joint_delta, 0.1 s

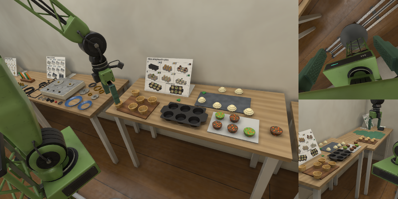R joints 8 0 147 0 34 -1, 391 -44 428, 0 0 -100, -12 -99 0, 104. Torso joints 816. Base. Camera 163 -676 822, 46 68 -58, 74 -65 -18

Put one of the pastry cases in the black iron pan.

R499500500499500502500 B480556482
